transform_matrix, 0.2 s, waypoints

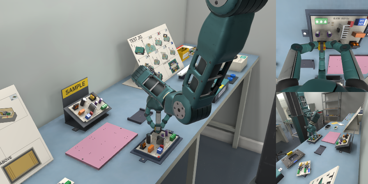R 416 -154 50, 0 0 -100, 30 95 0, 21, tips 0 -20 151, 16 9 151, -15 9 151. Base. Camera -229 600 692, 63 -63 -44, -71 -71 0
matrix: -0.954 0.298 -0.004 0.416 0.298 0.954 0.000 -0.154 0.004 -0.001 -1.000 0.050; gripper: 0.021; thumb: 0.000 -0.020 0.151; index: 0.016 0.009 0.151; middle: -0.015 0.009 0.151
base: 0.000 0.000 0.000

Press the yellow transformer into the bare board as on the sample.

matrix: -0.958 0.288 0.001 0.417 0.288 0.958 0.000 -0.154 -0.001 0.000 -1.000 0.048; gripper: 0.007; thumb: 0.000 -0.002 0.142; index: -0.005 -0.007 0.137; middle: 0.004 -0.003 0.139
